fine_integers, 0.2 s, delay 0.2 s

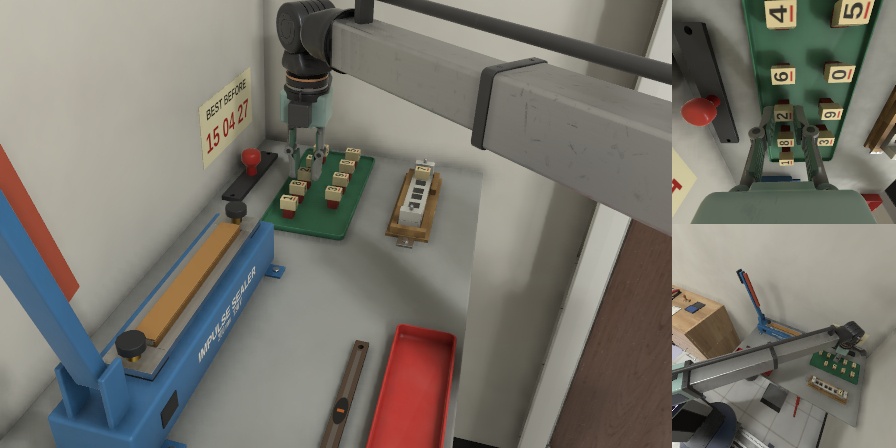R 669 719 891, 0 0 -100, 3 -100 0, 23. Base. Camera -166 467 1345, 82 19 -54, 26 -97 4
66852,71925,89085,31406,504,44,2315,0,0,0

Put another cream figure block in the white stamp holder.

66866,71815,91439,31389,504,-10,1935,0,0,0
